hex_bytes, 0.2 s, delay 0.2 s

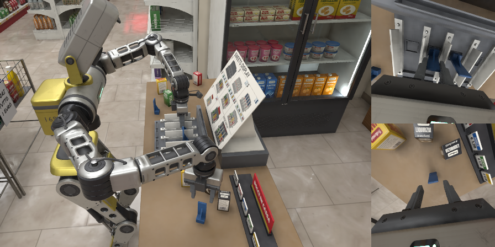R 49 722 551, 0 100 0, 95 0 -31, 50. L -24 762 1004, 0 100 0, 9 0 -100, 29. Base. Camera 844, -1 61 79, 100 1 0

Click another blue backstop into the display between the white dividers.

8008008008008008008B7800800800800800800A2B800800800
